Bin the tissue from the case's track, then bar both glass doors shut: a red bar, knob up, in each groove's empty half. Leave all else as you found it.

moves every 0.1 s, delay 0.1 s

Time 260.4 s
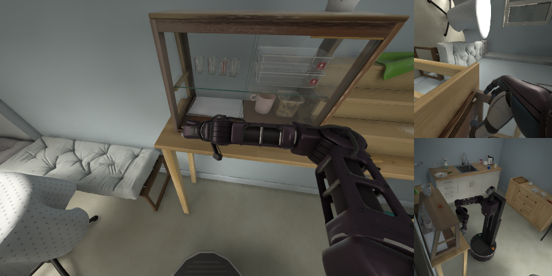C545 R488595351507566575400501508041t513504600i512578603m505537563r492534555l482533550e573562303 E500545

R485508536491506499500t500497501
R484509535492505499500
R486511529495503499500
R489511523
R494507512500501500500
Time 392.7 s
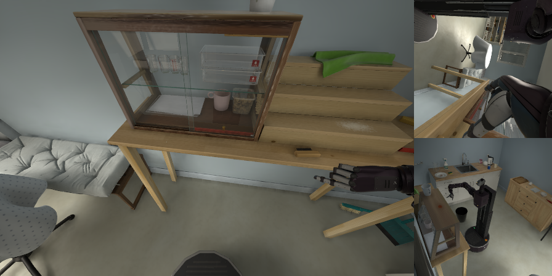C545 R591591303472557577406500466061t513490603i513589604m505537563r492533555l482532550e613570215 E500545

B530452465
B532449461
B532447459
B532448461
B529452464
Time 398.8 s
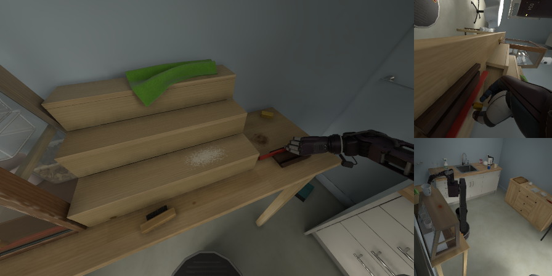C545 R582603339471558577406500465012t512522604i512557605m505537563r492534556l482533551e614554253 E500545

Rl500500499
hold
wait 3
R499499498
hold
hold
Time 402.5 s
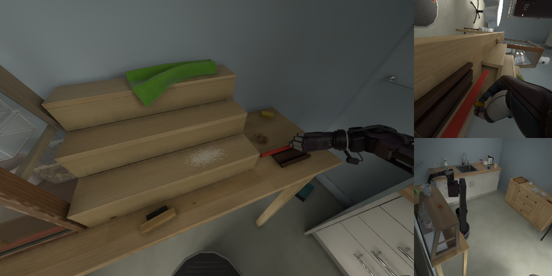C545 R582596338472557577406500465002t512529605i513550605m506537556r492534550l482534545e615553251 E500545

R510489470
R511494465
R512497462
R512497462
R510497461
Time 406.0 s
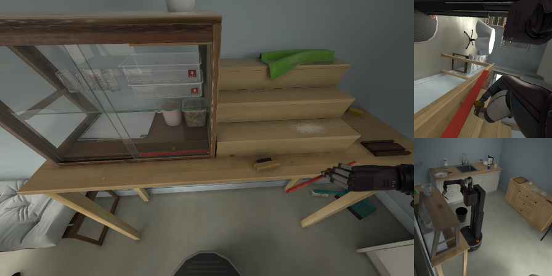C545 R588590302472557577406500465002t512529605i513550605m506537556r492534550l482534545e615565213 E500545

B473556532
B473557532
B473558533
B474555531
B475552530
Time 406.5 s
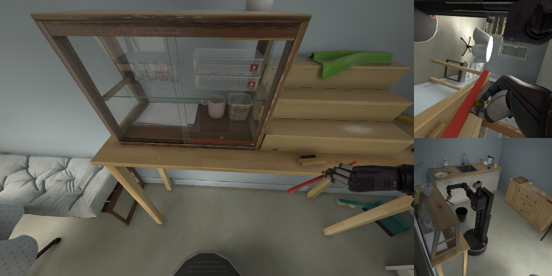C545 R589590302472557577406500466002t512529605i513550605m506537556r492534550l482534545e617565213 E500545

B478546526
B482538521
R501501501 B486529516
B491519511
B497509505
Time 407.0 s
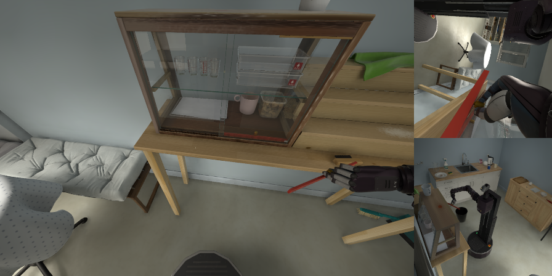C545 R590590302472557577406500466002t513529605i513550605m506537556r492534550l482534545e616565214 E500545

hold
hold
hold
hold
hold
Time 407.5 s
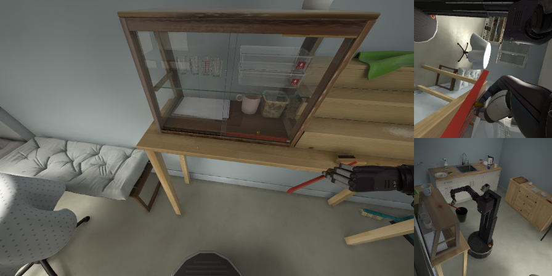C545 R589590302472557577406500466002t512529605i513550605m506537556r492534550l482534545e613565213 E500545

hold
hold
R480499508501502499500
R461499516502505497500
R449498520503506496500
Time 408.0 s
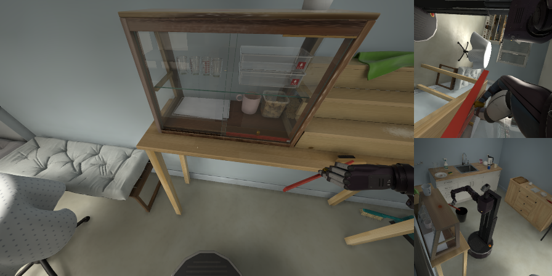C545 R584590304474557578406501467002t512529605i513550605m506537556r492534550l482534545e613565214 E500545

R450498520503507497500
R451498520503507497500e505491521
R452498520503506497500e505491529
R450498521504506496500
R450498520504506496500
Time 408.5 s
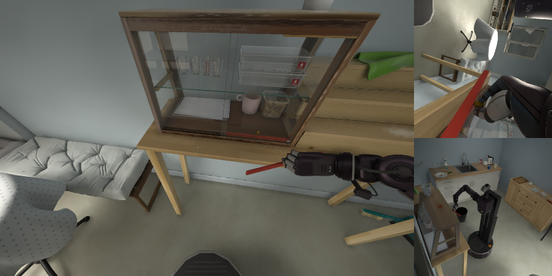C545 R561590314487554583403509478002t513529605i513550605m506537556r492534550l482534545e616560223 E500545

R450498519504506497500
R450498519503506498500
R451498519503506498500
R451497520504506497500
R451497520504506497500
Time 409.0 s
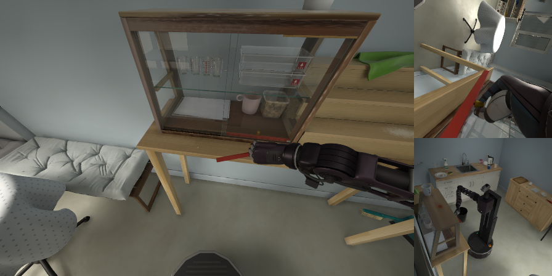C545 R538589324498551586402515489002t513529605i513550605m506537556r492534550l482534545e615555249 E500545

R453497520504507497500
R457497519504506498500
R459497519503505498500e468523549
R463497518503504498500e467529541
R466498517502504498500e466528535
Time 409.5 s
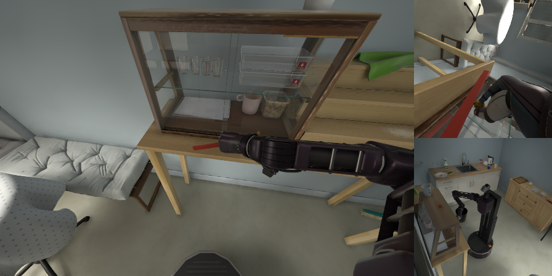C545 R517588334509546588402520499002t513529605i513550606m506537556r492534550l482534545e601558280 E500545

R467498517502504498500e465525531
R467498517502504499500e463525527
R467498517502503499500e463518524
R468498517503503498500e464509522
R469497516503503498500e464503520
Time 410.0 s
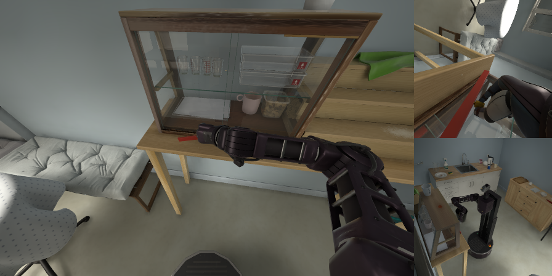C545 R501587344516544589403523506002t513529605i513550606m506537556r492534550l482534545e583570295 E500545

R469497516502504498500e464499519
R468498516502504498500
R468498517502503498500
R468498516502503498500e466496512
R470498516502503498500e467490511
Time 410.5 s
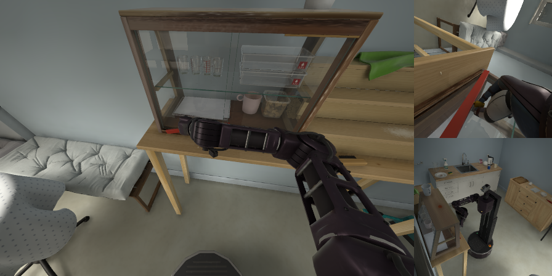C545 R486586353523540589404526513002t513529605i513550606m506537556r492534550l482534545e565571305 E500545

R479498510
R491499503501501500500
hold
hold
hold
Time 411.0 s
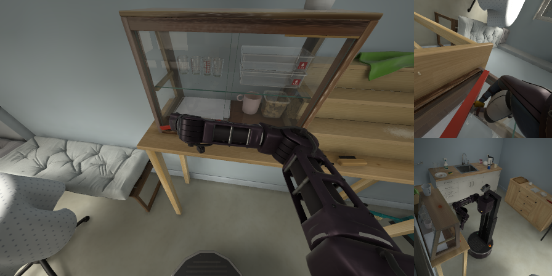C545 R480586357526538589405527516002t513529605i513550606m506537556r492534550l482534545e555568308 E500545

hold
R499501503
R499503507
R499505509501499500500
R499505509
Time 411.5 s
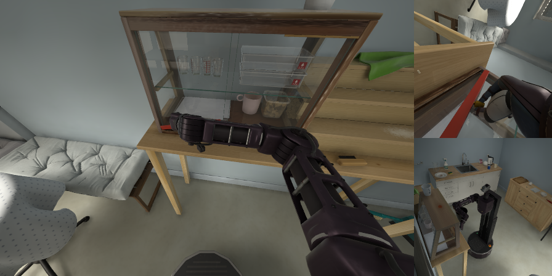C545 R480587359526538589405527516002t513529605i513550606m506537556r492534550l482534545e555569308 E500545

R500504509
R500504508
R499503505
hold
hold
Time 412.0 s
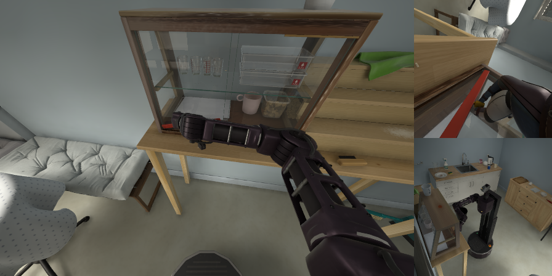C545 R480589363525538589405527516002t513529605i513550606m506537556r492534550l482534545e555570307 E500545

hold
hold
R499503499501500501500
R499506499501500503500
R499507499
R500505499
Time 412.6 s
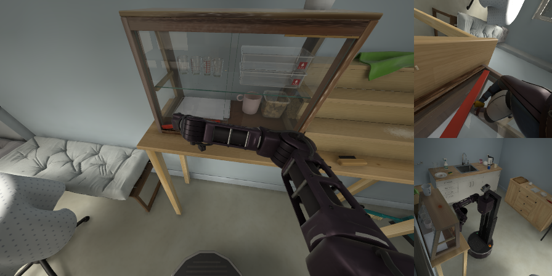C545 R480590363524537590404524516002t513529605i513550606m506537556r492534550l482534545e555572307 E500545

R500504499
R499503499
R499502499e501499500
R499501498e501499500
R499501498e500499500
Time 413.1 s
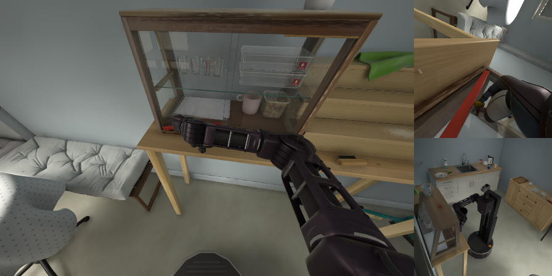C545 R480593363524538590404524516002t513529605i513550606m506537556r492534550l482534545e556573307 E500545

R499501497
R499500499497501500500
R499499501494502501500
R499498502492502502500
R499499502492502501500
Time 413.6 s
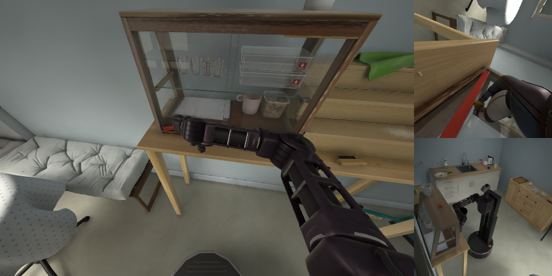C545 R480593363525542587404524516002t513529605i513550606m506537556r492534550l482534545e555573307 E500545

R499499501495501501500
hold
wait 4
R499500498
hold
Rt500506498i501492498r500501499
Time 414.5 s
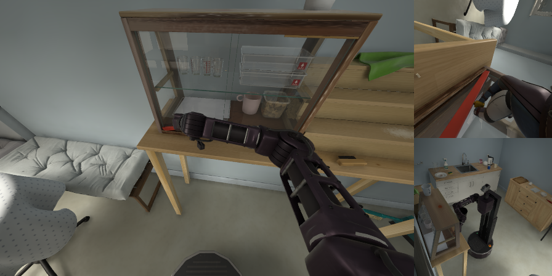C545 R480593363525548584404523516002t513529605i513550606m506537556r492534550l482534545e554572307 E500545

hold
hold
R500501499499500501500
R501503500499500503500
R501505500499500505500
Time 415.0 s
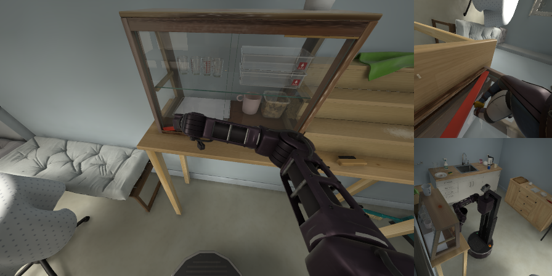C545 R480594364525549584404523516002t513529605i513550606m506537556r492535549l482534545e555572307 E500545

R500506500499499506500
R501506500500500506500e505516495
R501506499501500506500e505520493
R501507498501500506500e504520493
R501507499501500506500e504519492
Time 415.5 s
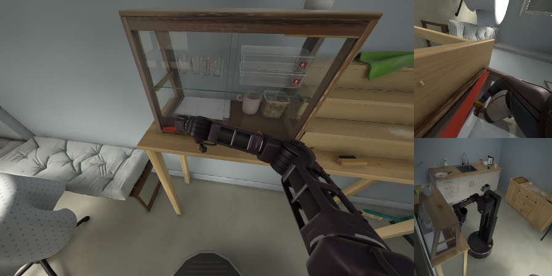C545 R481597364520552583402513515002t513528605i513550606m506537556r492535549l482534545e557578305 E500545

R501507499500500506500e503517493
R500506499500500505500e502516493
R500506499501500505500e503516492
R500505499501500505500e502515492
hold
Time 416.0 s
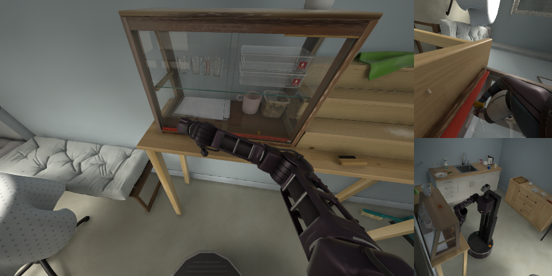C545 R481601364514553584401503515002t512528605i513550606m506537556r492535549l482534545e559587301 E500545

R500501499
hold
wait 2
Rt500503499i501497499
Rt500499500i500499500e498505498
Rt500498500i500502500
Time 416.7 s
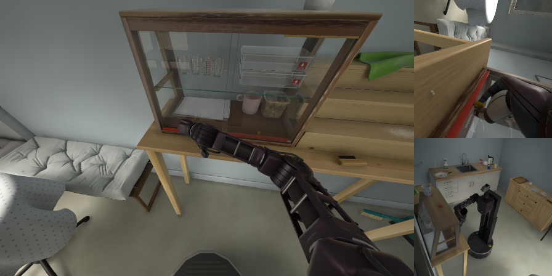C545 R482601364513553584401501515003t512528605i513550606m506537556r492535549l482534545e559589300 E500545

Rt500496500i499504500
Rt500490500i499511500m500500502r500500501l500500501
Rt500492500m500501503r500498503l500499502
Ri500506500
Rt500499500m500500502r500499503l501499502
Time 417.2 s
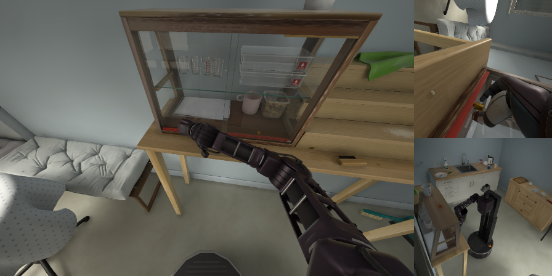C545 R482601364513553584401501515016t512520605i512559606m506537557r492535550l482534546e558590300 E500545

Rm500500502l501499502
Rr500500502l500500501
Rm500500502r500500502l500500501
Rl500500501e497505498
R498497495e496509496
R497493487m499500501r500500501l500500501e494512495
R498488480500499500500e498510495
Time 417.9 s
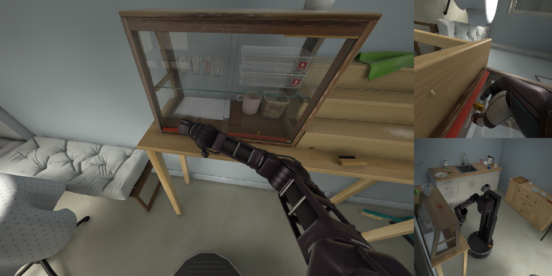C545 R482601363513553584401501515018t512518605i513561606m506537561r492534555l482532549e558592299 E500545

R502487476499498500500m500499501e505505496
R510486471499496500500e516500495
R518487465498494500500e527496493
R523486461497492501500e535494490
R525485459496491501500e537492489
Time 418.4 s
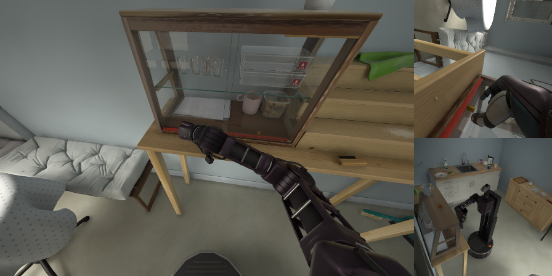C545 R485595351509554584400501510018t512518605i513561606m505536562r492534555l482532550e563594296 E500545

R520489468497493500500e529492491
R510494483
hold
hold
hold
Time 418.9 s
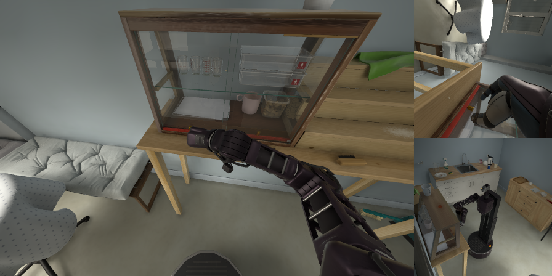C545 R492590338501557582400500501018t512518605i513561606m505536562r492534555l482532550e574591293 E500545

hold
hold
R502506487500495500500t500490500i500510500
R504512475500491500500t500479500i500520500
R507515467500489500500
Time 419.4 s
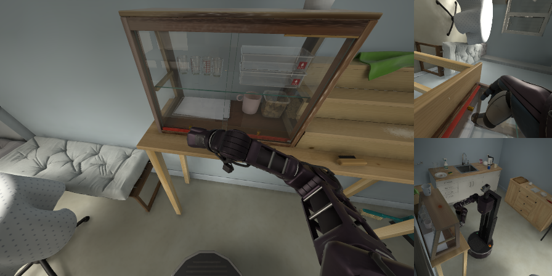C545 R493591337499557582400500499020t512517605i513563606m505536562r492534556l482532550e575592292 E500545

R506515467500489500500e524503480
R506515468500488500500i500503499
R505515469500488500500
R506516469499489500500
R505515471499490500500
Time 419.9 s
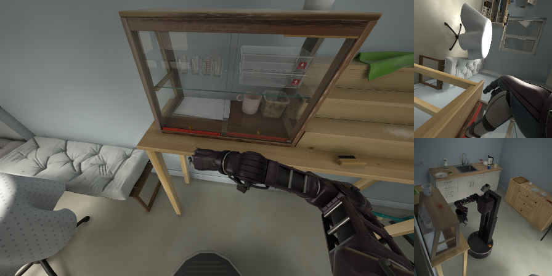C545 R496599321483557580402500479048t512497605i513580605m505536562r492534556l482532550e587594281 E500545

R503509481500493500500
R500503492
R499501499
hold
hold
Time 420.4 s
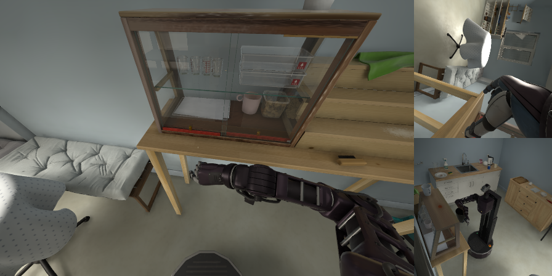C545 R497603313475557578405500469049t512497605i513581605m505536562r492534556l482532550e592595275 E500545

hold
hold
R499500500
R499500501
hold
R499500500
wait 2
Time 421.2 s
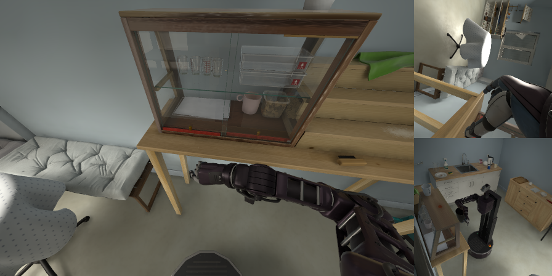C545 R497603313475557578405500469049t512497605i513581605m505536562r492534556l482532550e592594275 E500545

hold
hold
hold
hold
hold
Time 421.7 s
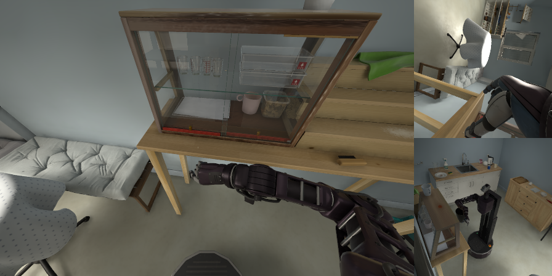C545 R497603313475557578405500469049t512497605i513581605m505536562r492534556l482532550e592594275 E500545

done
